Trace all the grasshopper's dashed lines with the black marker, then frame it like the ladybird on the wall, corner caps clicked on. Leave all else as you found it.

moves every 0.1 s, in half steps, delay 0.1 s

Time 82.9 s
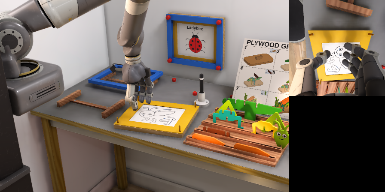C524 R481687652505599509541490590039t500468676i530530678m500530678r470530678e487550578

R462502593510504495500
R462502595510504495500e475520564
R462500595510506495500e473522562
R462502593510506495500
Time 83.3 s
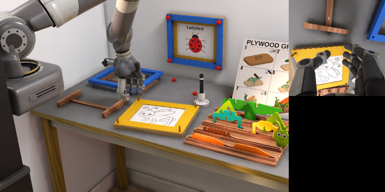C524 R473687671508599514544483589039t500468676i530530678m500530678r470530678e483553589

R462502593510504495500
R462500595510504495500
R462500595510504495500
R462502593510504495500
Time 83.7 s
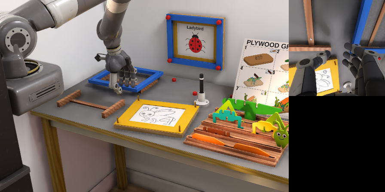C524 R465688692512597520547477585039t500468676i530530678m500530678r470530678e475558604

R463502589510504495500
R467500585510504495500
R470500575510504495500
R475500560508504495500
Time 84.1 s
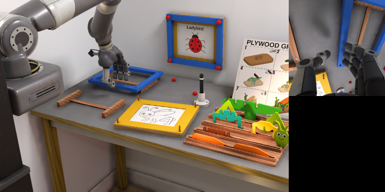C524 R456688712515595525548470582039t500468676i530530678m500530678r470530678e464565616

R484500543506502498500
R490500531
R495500514
R498498504502500500500
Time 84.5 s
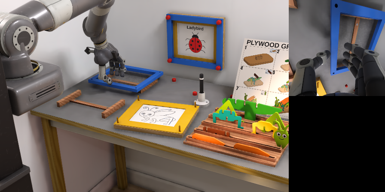C524 R452688723518594528550467580039t500468676i530530678m500530678r470530678e458569622

hold
hold
R500518500
R500536500
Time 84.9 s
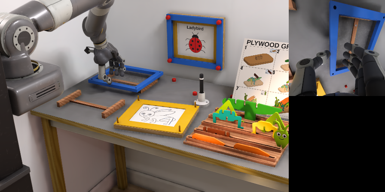C524 R452688723518594529550466580039t500468676i530530678m500530678r470530678e458569622

R498542500
R500534498t500504500i500496500m500495500r500496500
R500520498t500505500i500495500r500495500
R500508500i500495500m500495500r500495500
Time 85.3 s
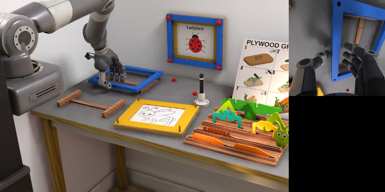C524 R452696723518594529550466580038t500469676i530530678m500529678r470530678e457574624

R500502500t500505500i500495500m500494500r500495500
Rt500501500i500495500m500495500r500495500
Rt500499500i500495500m500494500r500495500
Ri500495500m500499500r500495500
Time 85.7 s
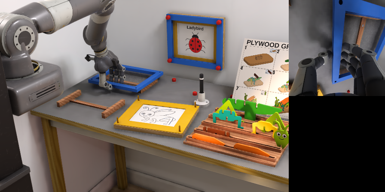C524 R452697723518594529549466580026t500473676i530522678m500522679r470522678e457575624

Rt500501500i500499500m500499500r500499500
Rt500511497i500497499m500495498r500497499
R500500500t500521493i500492497m500490496r500492497
Rt500527489i500488495m500486495r500488495
Ri500488495r500488495
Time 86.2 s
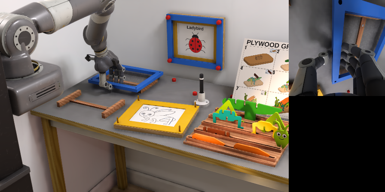C524 R452697723518594529550466580023t500475675i530521678m500521678r470521678e457575624

Ri500487495m500485495r500487495
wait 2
R500480500
R502460494
R510446475
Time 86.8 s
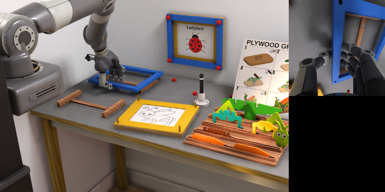C524 R452694723518594529549466580022t500475675i530520678m500520678r470520678e457572623

R520444450500498500500
R530462425500496500500e546436448
R538484405502494500500e551444440
R540496396500494500500e549450436
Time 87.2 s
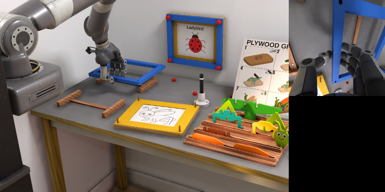C524 R456685713517594529548466581022t500475675i530520678m500520678r470520678e464562616

R540496396500496500500e543454436
R538498397500496500500
R540498396500494500500
R540496396500494500500
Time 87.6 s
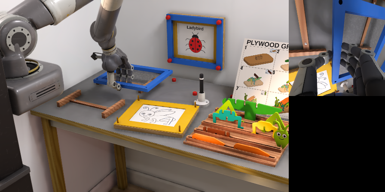C524 R465685688516594530544466583022t500475675i530520678m500520678r470520678e475549598

R540496396500496500500e532468427
R540498398500496500500e532476423
R540498398500496500500e530476421
R540496396500494500500e525476418
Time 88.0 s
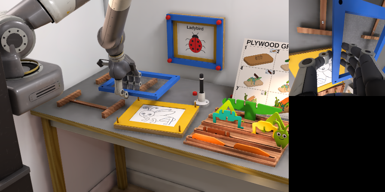C524 R473684668515594531542466584022t500475675i530520678m500520678r470520678e481544586

R540496396500494500500e521478416
R540498396500496500500e519482414
R538498401500496500500e515484414
R536498407500496500500e509484419
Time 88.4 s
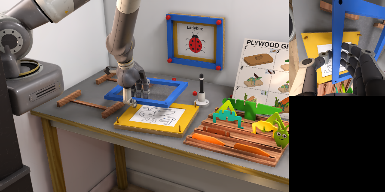C524 R482684645513594531538466586022t500475675i530520678m500520678r470520678e486539567

R533496413500496500500
R528498427500496500500
R521504442
R515512463502498498500
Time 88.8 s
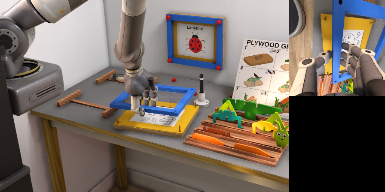C524 R490684625512594531535467587022t500475675i530520678m500520678r470520678e487535550

R508516479
R503510492
hold
hold
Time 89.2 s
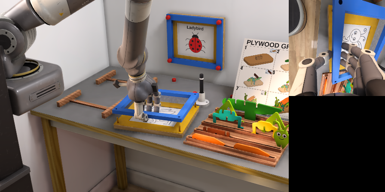C524 R492687620512594532535466587022t500475675i530520678m500520678r470520678e488537547

hold
R502512500e511520487
R500522500e517536485
R500524500504500500500e517536483
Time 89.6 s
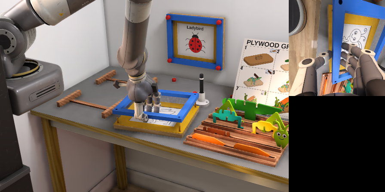C524 R492688620512594531535466588022t500475675i530520678m500520678r470520678e490541546

R500520500e515534483
R500520500e513530487
R500522500e513532489
R500522500e513532487
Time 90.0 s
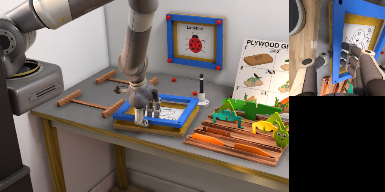C524 R492694621512594532535465587022t500475675i530520678m500520678r470520678e493547545

R500520500e511530489
R498512500e506520496
Re502510496
Re501504492
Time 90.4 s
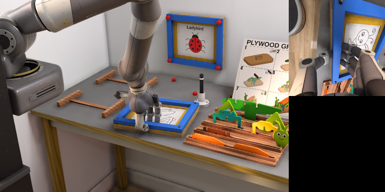C524 R492697621512594532535465587022t500475675i530520678m500520678r470520678e494550544

Re501504492
Re501506492
Re501504492
R500500500500500500500t500518494i500490497m500489497r500490497
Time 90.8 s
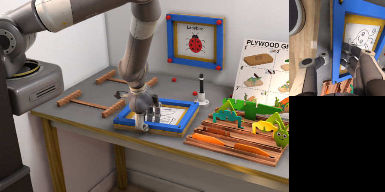C524 R492697621512594532535465587022t500475675i530520678m500520678r470520678e494551544

Rt500506498i500497499m500496499r500497499
R500500500t500499500i500501500m500501500r500501500
Rt500498500i500502500m500502500r500502500
R500498500t500497500i500503500m500503500r500503500
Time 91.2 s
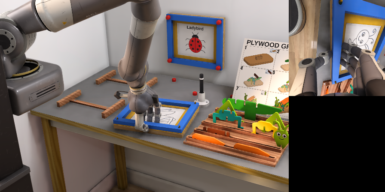C524 R491698621512594532535466587024t500474675i530521678m500521678r470521678e494550545

R500484500500500500500t500496500i500504500m500504500r500504500
R500468500496500500500t500494500i500507500m500507500r500507500
R500464500490500503500e470434549
R498466500485500507500t500498500e458426574
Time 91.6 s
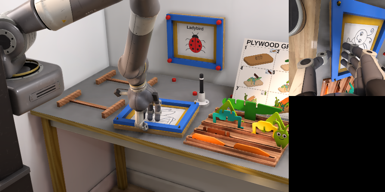C524 R492694621512594531535467588033t500470676i530526678m500526679r470526678e492545547

R502468502485500507500e451428584
R504474502484500505500e456446572
R502480504486500505500e466466553
R500484504488500505500e482482528
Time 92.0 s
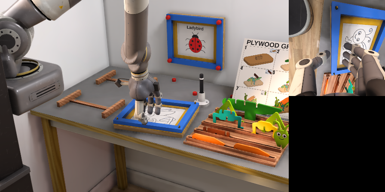C524 R492687620508598521536478591039t500468676i530530678m500529679r470530678e483532562

R500488504490500503500e500498496
R498494500494500502500e509508485
R498498498e505504490
Re502502498
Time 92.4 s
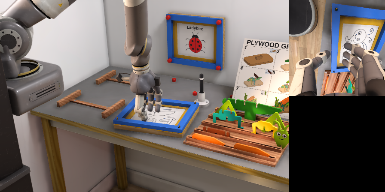C524 R492685621506599514536485592039t500468676i530530678m500530679r470530678e482530563

hold
hold
Rt500497502i500506502m500504501r500506502
Rt500485505i500527504m500520504r500527504
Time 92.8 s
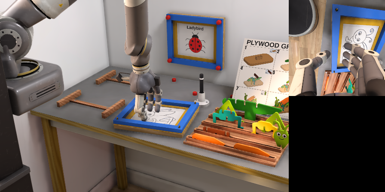C524 R492685621505599514536485592039t500468676i530530678m500530679r470530678e482530563

Rt500464506i500565497m500538504r500565497
Rt500449501i500578484m500552499r500579484
Rt500455497m500540496r500559482
Ri500530485m500526495
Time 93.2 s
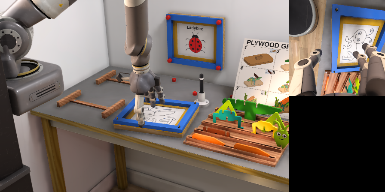C524 R492685621505599514536485592120t500430682i530598674m500573682r470600674e482530563

Rt500484495i500516489r500512491
Rt500490496i500512491r500509493
Rt500496498m500501499r500509492
R500498500t500507499m500491500
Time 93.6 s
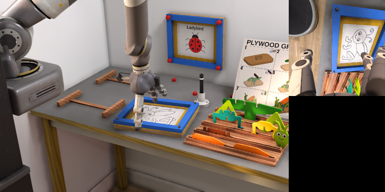C524 R492685621505599514536485592153t500408677i530623659m500590678r470620661e482530563

Rt500511500m500489500
R500498500t500510499m500489499r500502498
Rt500509499m500491499
Rt500507499m500496499
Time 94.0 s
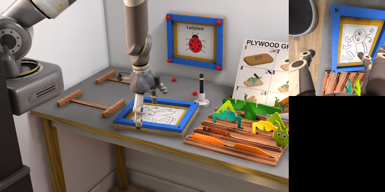C524 R492684621505599514536485592133t500420676i530623659m500576678r470624657e482530563

Rt500499500m500498500
Rt500504502i500499500m500486502r500497503
Rt500501500i500502498m500499500r500501500 B501500500
Rt500504501i500502498m500493501r500500501 B507500500
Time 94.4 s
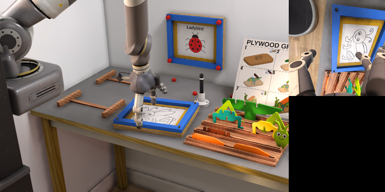C524 R492684621506599514536485592121t500423677i530620661m500567679r470624658e482530563

Rt500501499i500503497m500506499r500501499 B520500500
Ri500505496 B534500500
Rt500500499 B545500500
B553500499
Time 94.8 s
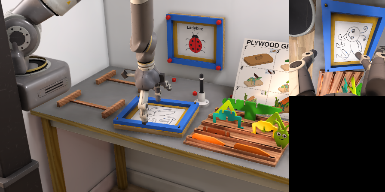C524 R500684632506599514536485592125t500425676i530622660m500572678r470625657e489530574

B559500499
B561500499
B558500500
B553500500
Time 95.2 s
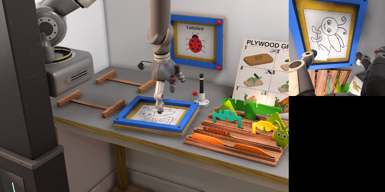C524 R515685653505599514537485592125t500425676i530623658m500573678r470625657e505530595

B544500500
B532500499
B518500499
R498496496500500500500
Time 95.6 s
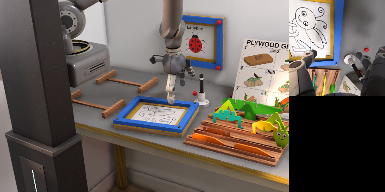C524 R524685665505599514537485592125t500425676i530623658m500573678r470625657e513530607

hold
hold
hold
hold
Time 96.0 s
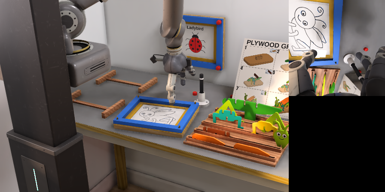C524 R524684665505599514537485592125t500425676i530623658m500573678r470625657e513530606

hold
R489484511504496498500
R480468524508492495500
R471454537513488491500
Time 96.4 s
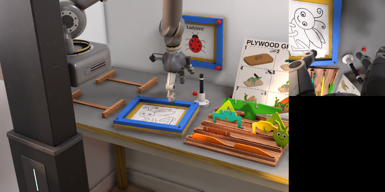C524 R522682666506599516535483592125t500425676i530623658m500573678r470625657e512529607

R467446543517482489500
R466442549519478490500e469460487
R468440551521474490500e496480452
R476440552523468490500e498484454
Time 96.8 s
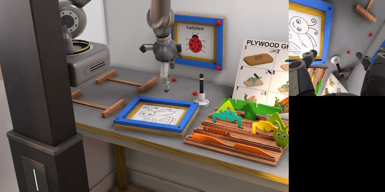C524 R514668678510594532517467593125t500425676i530623658m500573678r470625657e504518605

R479440560525460490500e495486462
R485450561521454492500e485484489
R499458556516452495500
R512470549512454497500
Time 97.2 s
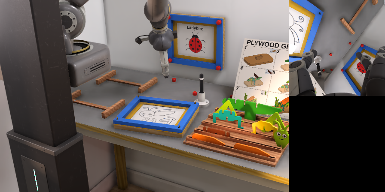C524 R511658689504588547488454588125t500425676i530623658m500573678r470625657e502515602

R519482541506458500500
R529494534500460500500
R543508531494456498500
R558524527490454497500
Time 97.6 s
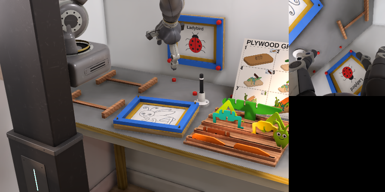C524 R517655699487587547456452576125t500425676i530624658m500573678r470625657e494514620

R572538520484456495500
R579548512479460492500
R581554505479468490500
R580558501481474488500
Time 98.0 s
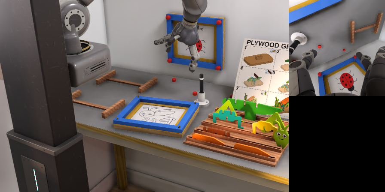C524 R531664701480593532434463566125t500425676i530623658m500573678r470625657e498524631

R578560500483478487500
R578560498485482485500
R578560496488486481500
R576558498493490483500
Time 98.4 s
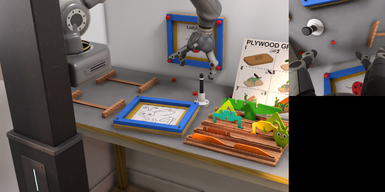C524 R549677701485597516421478558125t500425676i530624658m500573678r470625657e503541642

R577554504497494488500
R577548510499498492500
R567538513
R555530512
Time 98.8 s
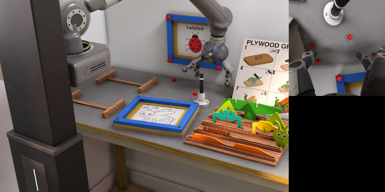C524 R566688702491599512417486555125t500425676i530623658m500573678r470625657e508558646

R543522509
R529516508
R514506505
hold
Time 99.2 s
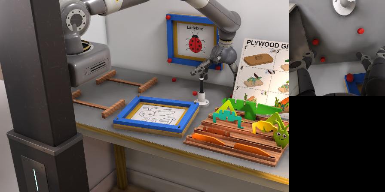C524 R574693704492599513418486555125t500425676i530624658m500573678r470625657e511573646

hold
hold
R500514502
R500526502
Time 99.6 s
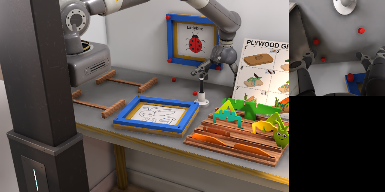C524 R574694704492599513418486555125t500425676i530624658m500573678r470625657e511573646

R498530498
R496524494
R491512489
R487504483
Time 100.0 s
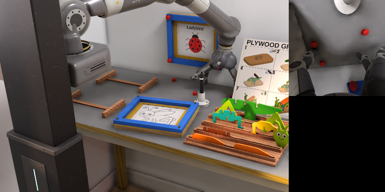C524 R573699703492599513418486555125t500425676i530623658m500573678r470625657e512576646

R484500481e496472502
R485500483
R485500483
R485498483
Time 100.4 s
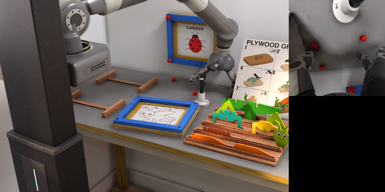C524 R570699699492599513418486555125t500425676i530624658m500573678r470625657e511571646

R487498483
R491498487
R502492500502498500500
R515484515504496498500
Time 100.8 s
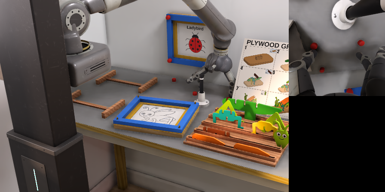C524 R567699696492599514418486555125t500425676i530624658m500573678r470625657e511566644

R522484524505490494500
R522494528509484491500
R527500530513478487500
R529502530515476485500
